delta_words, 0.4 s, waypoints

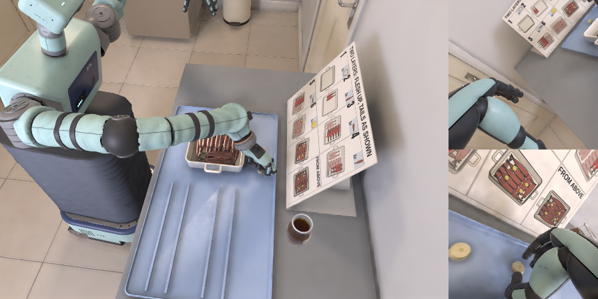R 107 817 516, 2 100 -2, 79 -3 -61, 14, tips 14 21 90, 14 58 92, 5 36 62. L -87 603 1016, 0 100 0, -98 0 20, 81, tips 13 10 103, 18 -89 104, 3 -90 105. Base. Camera 827, 0 81 59, 100 0 0

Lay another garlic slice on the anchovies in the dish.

R down 11 tipaway 0 open 1t500501500i500500500m500501499 L right 0 B500500500
